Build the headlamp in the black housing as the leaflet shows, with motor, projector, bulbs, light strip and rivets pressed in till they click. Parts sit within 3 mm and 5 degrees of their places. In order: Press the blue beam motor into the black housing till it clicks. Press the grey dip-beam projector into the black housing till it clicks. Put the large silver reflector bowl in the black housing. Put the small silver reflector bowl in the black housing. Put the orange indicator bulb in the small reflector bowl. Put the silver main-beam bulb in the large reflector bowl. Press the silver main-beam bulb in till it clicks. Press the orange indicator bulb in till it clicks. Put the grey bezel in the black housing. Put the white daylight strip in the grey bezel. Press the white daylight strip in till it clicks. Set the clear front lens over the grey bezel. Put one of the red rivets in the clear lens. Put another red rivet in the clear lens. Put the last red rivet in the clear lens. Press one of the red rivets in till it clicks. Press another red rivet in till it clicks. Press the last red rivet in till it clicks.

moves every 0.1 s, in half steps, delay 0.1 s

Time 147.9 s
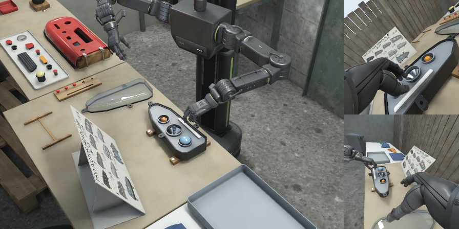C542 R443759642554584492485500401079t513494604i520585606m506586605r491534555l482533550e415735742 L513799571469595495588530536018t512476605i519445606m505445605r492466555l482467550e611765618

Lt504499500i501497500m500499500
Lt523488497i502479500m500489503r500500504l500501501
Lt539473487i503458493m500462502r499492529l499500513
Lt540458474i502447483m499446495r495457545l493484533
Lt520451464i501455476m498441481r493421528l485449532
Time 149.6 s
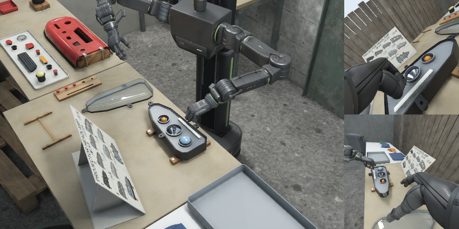C542 R443759642554584492485500401079t513494604i520585606m506586605r491534555l482533550e415735742 L513799571469595495588530536000t520461569i514459605m505464566r492467559l481468554e611765618

L500524502t498502499
L500536502498500502500i500502500
L500538502
L500534502
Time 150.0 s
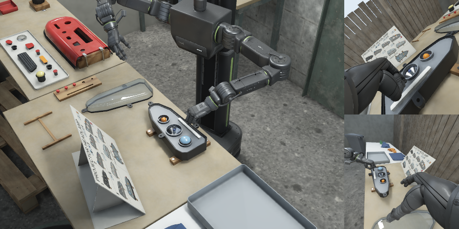C542 R443759642554584492485500401079t513494604i520585606m506586605r491534555l482533550e415735742 L513804571468595495588531536000t518463568i514460605m505463562r492467556l481467551e611766618

L500526502
L500522502
L500518502
L500522502i500501500e495498495
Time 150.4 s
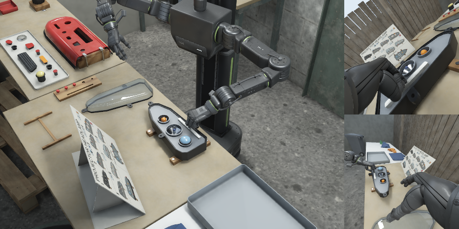C542 R443759642554584492485500401079t513494604i520585606m506586605r491534555l482533550e415735742 L513808571468594494588532536000t518463567i515460604m505463562r492467556l481467551e611767618

L500530502
L498532500
L498532500i500499500
L498530500
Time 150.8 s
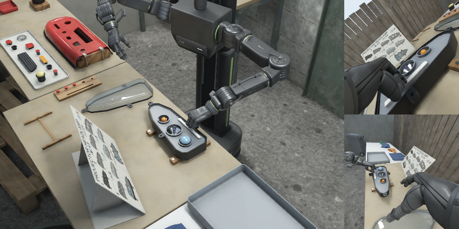C542 R443759643554584492485500401079t513494604i520585606m506586605r491534555l482533550e414735742 L513808571466594494587534536000t518463567i515461604m505463562r492467556l481467551e611767618

hold
L498520500i500499500
L498506502
L498490502
L498474502i500499500
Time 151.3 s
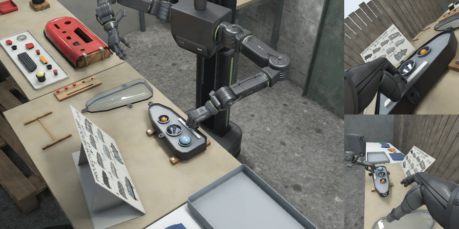C542 R443759642554584492485500401079t513494604i520585606m506586605r491534555l482533550e414735742 L513808571467594494588532536000t518463567i515461604m505463562r492467556l481467551e611767618

L501468504i500499500
Li500499500
Li499498501
L500496502
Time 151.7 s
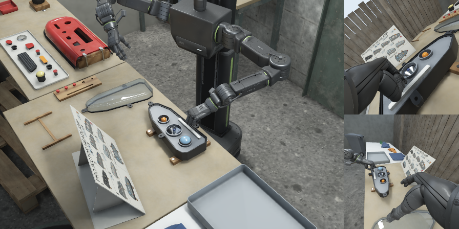C542 R443759642554584492485500401079t513494604i520585606m506586605r491534555l482533550e414735742 L513805571468595495588532536000t518463568i515462604m505463562r492467556l481467551e611766618

Li499497501
hold
Rt500499500i500502499 Li500499500
Rt500493498i500508497m500504499r500500503l501500501
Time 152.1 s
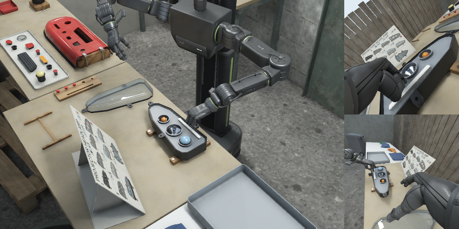C542 R443759642554584492485501401079t513494604i520585606m506586605r491534555l482533550e414735742 L513805571468595495588532536000t518463567i515461604m505463562r492467556l481467551e611766618

Rt499485493i499513493m499512495r499507525l501498511
Rt500479487i498519488m498521489r497538541l497517534
Rt499482487i498519487m498521488r498570531l493552533 Li500499501
Rr499567512l490572509
